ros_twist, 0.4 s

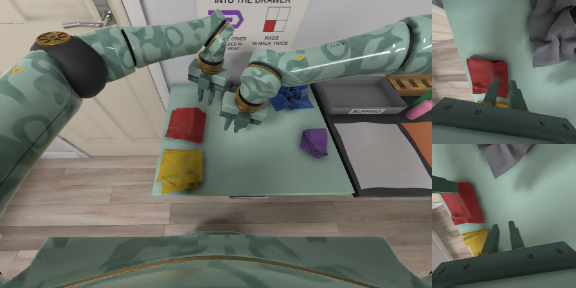R 464 -48 857, 9 22 -97, -11 -97 -23, 21. L 577 36 861, -2 16 -99, -32 -94 -15, 23. Base. Head 0 60. Camera 169 0 1271, 50 0 -87, 0 -100 0

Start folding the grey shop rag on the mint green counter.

right_twist: {linear: {x: 0.001, y: -0.130, z: 0.030}, angular: {x: -0.07, y: 0.07, z: -0.18}}
right_gripper: {position: 0.025}
left_twist: {linear: {x: -0.018, y: 0.008, z: 0.034}, angular: {x: -0.18, y: 0.05, z: -0.67}}
left_gripper: {position: 0.025}
cmd_vel: {linear: {x: 0.000, y: 0.000}, angular: {z: 0.000}}
head: {pan: 0.00, tilt: 0.00}
